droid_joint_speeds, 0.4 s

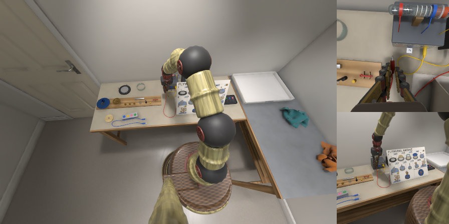R joints -13 30 29 80 1 32 5, 691 154 105, 16 5 -99, 12 -99 -3, 10. Torso joints 257. Base. Camera 42 188 928, 45 -4 -89, -8 -100 0

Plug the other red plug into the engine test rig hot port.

[0.05, 0.45, -0.15, -0.41, 0.00, 0.44, 0.16, 1.00, 0.000, 0.000, 0.000, 0.000]
